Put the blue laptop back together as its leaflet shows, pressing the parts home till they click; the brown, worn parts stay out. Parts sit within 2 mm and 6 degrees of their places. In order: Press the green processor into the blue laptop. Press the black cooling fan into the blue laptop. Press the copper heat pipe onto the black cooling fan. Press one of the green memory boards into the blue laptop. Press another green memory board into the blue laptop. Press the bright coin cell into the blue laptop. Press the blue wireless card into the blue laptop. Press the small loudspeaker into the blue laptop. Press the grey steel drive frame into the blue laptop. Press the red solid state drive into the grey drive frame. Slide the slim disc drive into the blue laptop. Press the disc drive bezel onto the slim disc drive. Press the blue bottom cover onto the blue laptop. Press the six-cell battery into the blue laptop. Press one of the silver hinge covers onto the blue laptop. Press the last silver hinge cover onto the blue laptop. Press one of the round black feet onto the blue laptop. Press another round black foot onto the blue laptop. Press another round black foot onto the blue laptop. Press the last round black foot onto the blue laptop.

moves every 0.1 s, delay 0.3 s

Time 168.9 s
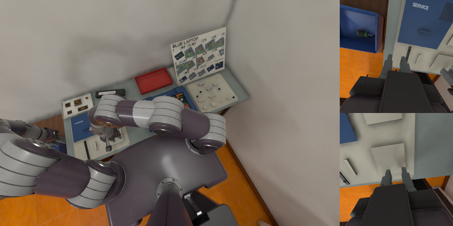C566 R419709295500600500590499544030e459595290 L351689285500600500592500540024e390576268

hold
R502499500
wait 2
B500503500
B500511499
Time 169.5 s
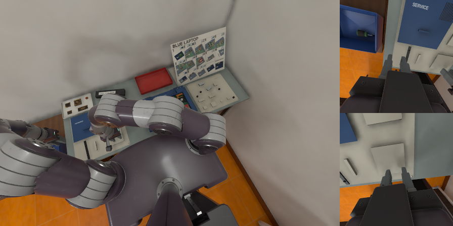C566 R419709296500600500590500544030e459594290 L351689285500600500592500540024e390576268

B500524499
B500536499
B500545498
B500552498
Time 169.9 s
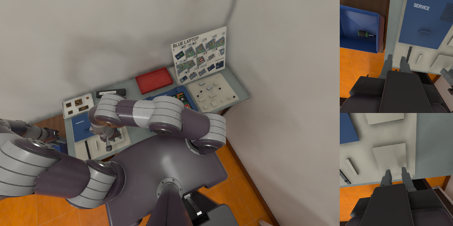C566 R418709295500600500590500544030e457594289 L350688285500600500592501540024e387576267

L500499499 B500555498
B500555498
B500552498
B500546498
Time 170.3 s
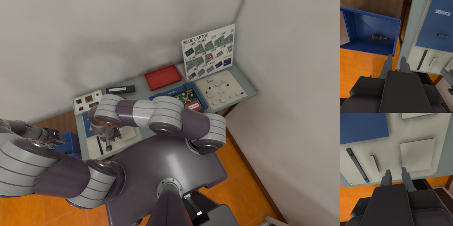C566 R419709296501600500590499544030e460595290 L351689285500600500592500540024e390576268

B500537498
B500526499
B500513499
hold
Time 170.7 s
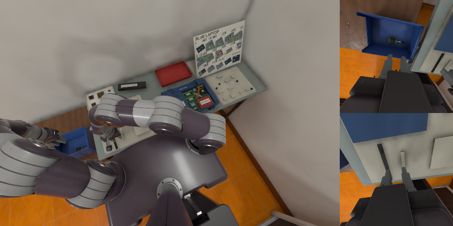C566 R420709296501600500590499544030e461594291 L352689286500600500592500540024e392576269

hold
hold
hold
hold
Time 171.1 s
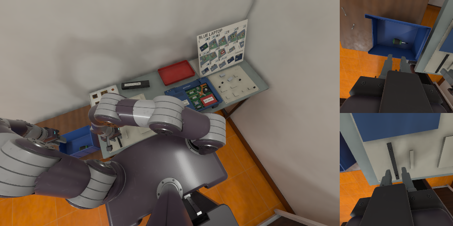C566 R420709296500600500590500544030e459594290 L352689286500600500592500540024e390576268

hold
hold
hold
hold
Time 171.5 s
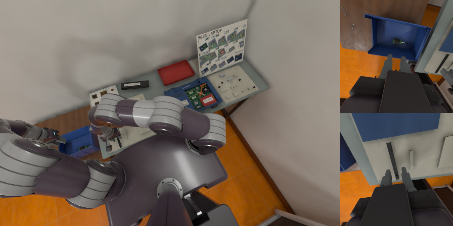C566 R420709296501600500590499544030e460594290 L351689286500600500592500540024e390576268

hold
hold
hold
hold
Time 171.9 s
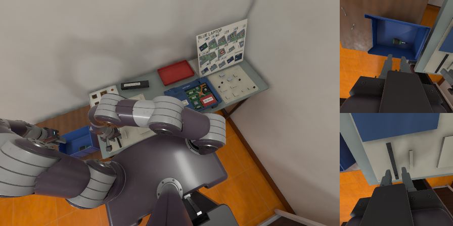C566 R419709296500600500590500544030e459594290 L351689285500600500592500540024e390576268

hold
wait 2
R500508497500499500492
R499516495
R499515496500499501500
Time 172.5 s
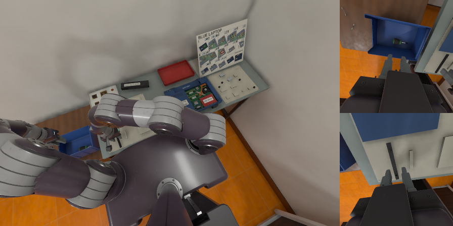C566 R419709296500600500590500544030e459594290 L351689285500600500592500540024e390576268

R500511497
R501509498
R500507499
R501504500
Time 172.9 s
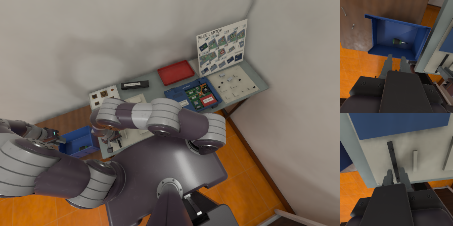C566 R419716294500600500589500546022e458600289 L351689285500600500592500540024e390576268

hold
hold
R501499499500500500486
hold
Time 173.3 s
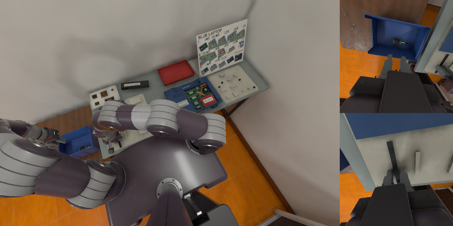C566 R419718294500600500589500546022e458602289 L351689285500600500592500540024e390576268

hold
R501499500
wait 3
R501483500
R502466500
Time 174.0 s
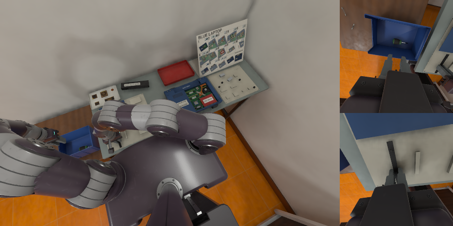C566 R419718294500600500589500546012e458603289 L351689285500600500592500540024e390576268

R504455501500500501500
R505454503
R504469502500500500500e507480501 Le496498502
hold
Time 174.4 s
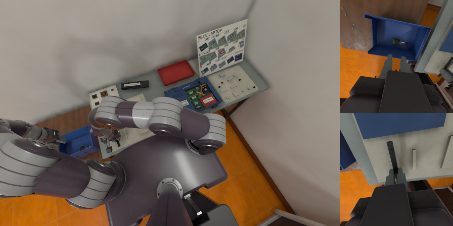C566 R419706294498600500589501546012e460591289 L351689285500600500592500540024e390576268

R501498500
hold
hold
R509490507501500503500 L508495504501500502500
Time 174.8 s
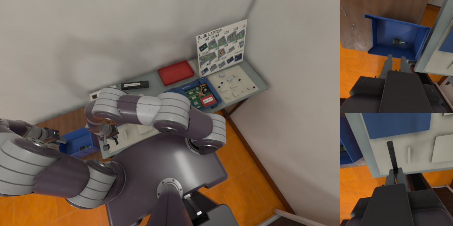C566 R420699295499600500589501546012e463586289 L351690285500600500592500540024e389576268

R520477518502500506500 L517491512502500504500
R530474528502501509500 L528489522504500507500
R535480533503501510500 L536491529506500509500
R537485536506501511500 L541494533508500509500
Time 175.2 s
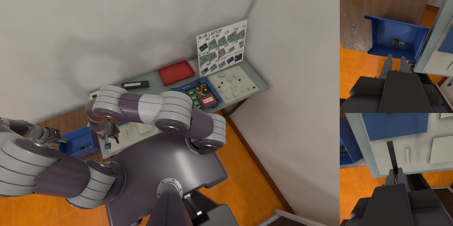C566 R424694299494600501589505546012e467579292 L355688288497600501592502540024e393573270

R537489537507502510500 L541495534510500508500
R533492532507502509500 L536496529509500506500
R527494527506501507500e545506501 L531497524508500504500e507488522
R524495526507501506500 L528497523508500503500e505490522
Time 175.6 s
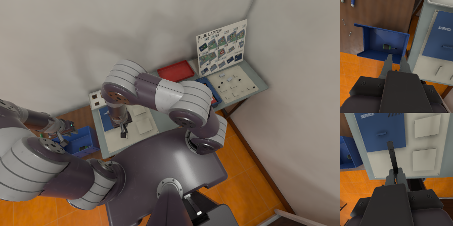C566 R437688314477597508588517545012e478568300 L370685302484598513591510541024e404567275

R524496524506502505500 L531497526509500503500
R523496523506502505500 L537496531512501502500
R521496522506501505500 L542496534514502500500
R518496519505501504500 L544496535516502497500
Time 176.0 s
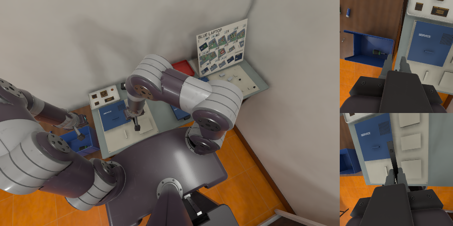C566 R448684325468593517587522545012e494568300 L382683313478595524590510542024e410562283

R515497516503501504500 L542496533517503493500
R514497514503501504500 L536496527515504489500
R514497513503500504500 L530497521513505486500
R514496513503500505500 L527497518512506484500
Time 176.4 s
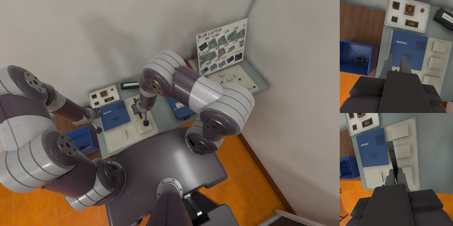C566 R455683333462589523586525545012e499567304 L400681327482588545591498541024e418563288

R514496515502500508500 L523497515510506483500
R517495518500499512500 L520498511508505483500
R517495517497498515500 L517498509506506483500
R512495511494497517500 L515498508506506482500
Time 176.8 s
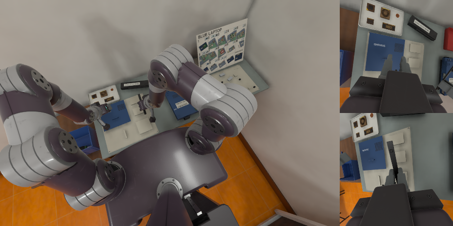C566 R461682340454585526583531546012e504567309 L412680336504580559591472532024e416566291

R506496505492496517500 L513498506505506482500
R502497502491496516500 L511498503504506482500
R500498500491495515500 L509498502504506482500
R499498498490494514500 L508498502504506482500
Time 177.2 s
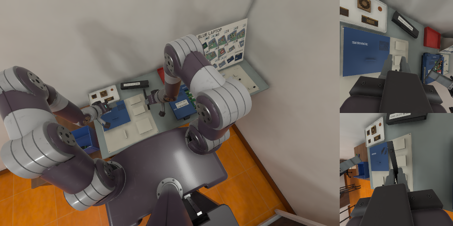C566 R466680345434573517571553546012e512570321 L419680339529571564582447521024e409571292

R498497497489494514500 L508498502503507483500
R497497497489495514500 L509498502503507483500
R497498497489495514500 L510499502503506482500
R498498497489494514500 L510499502503506482500
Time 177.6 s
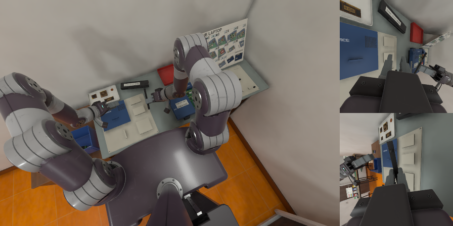C566 R466679345420559501555573541012e518577332 L423679341552558563567427512024e401578293

R498498497489494514500 L510498503503506483500
R497498497489494514500 L510498503502506483500
R496499496489494514500 L510499502502507483500
R495499496489495514500 L512499502502507483500
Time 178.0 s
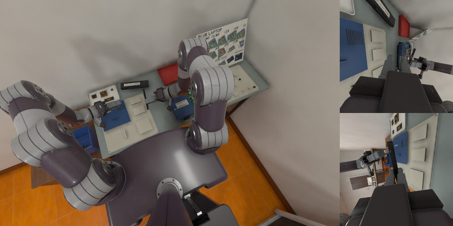C566 R465679344410541485535588531012e521587340 L427678342571539559546411503024e396589296

R494500496489495514500 L513500504501506483500
R493501495489494513500 L514501505500506483500
R491502494490494510500 L515501505500506485500
R489503493492495507500 L515503505500505489500
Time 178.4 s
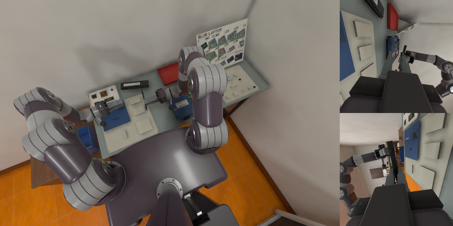C566 R463679342406518471514598517012e521601345 L432678344584518551522403498024e396602299

R487504492493496505500 L515504504499504492500
R486505493494496503500 L516505505498504494500
R488504494496497501500 L513504505499503496500
R494502496498499500500e496508492 L507502502499502498500e505507502
